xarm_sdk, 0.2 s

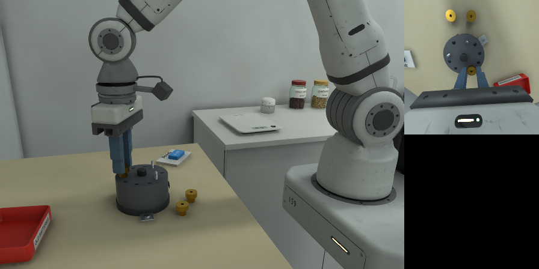R 523 -79 86, 0 0 -100, 49 87 0, 21. Base. Camera 552 519 343, -28 -90 -32, -96 29 1
arm.set_servo_cartesian([522.8, -79.3, 86.1, 179.9, 0.1, 150.8])
arm.set_gripper_position(165)
base.move(0.0, 0.0, 0.0)

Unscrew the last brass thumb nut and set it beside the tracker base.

arm.set_servo_cartesian([522.0, -78.3, 85.8, 179.9, 0.1, 156.6])
arm.set_gripper_position(281)
base.move(0.1, 0.0, 0.0)
